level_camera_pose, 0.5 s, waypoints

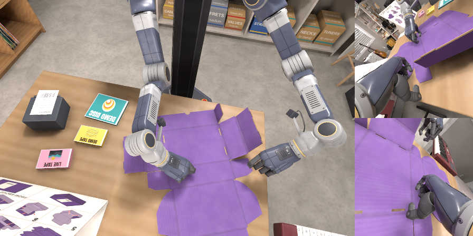R 39 717 195, 1 100 -2, 96 -1 -27, 26, tips 16 19 107, 16 75 107, 6 43 74, -10 40 66, -21 40 59. L 322 664 207, -12 99 -4, 93 13 33, 26, tips 16 -18 107, 16 -76 108, 6 -44 74, -10 -40 66, -21 -39 60. Base. Camera 1475, 5 86 50, 100 -5 0
R510679299501600498596499473026t500500500i500500500m500500500r500500500l500500500 L581666302488599496593513533026t500500500i500500500m500500500r500500500l500500500 B500500500

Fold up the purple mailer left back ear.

R510684299500600500597500474036t498498502i497512505 L575680303490599497594510534026t500499499m500501500r500500499
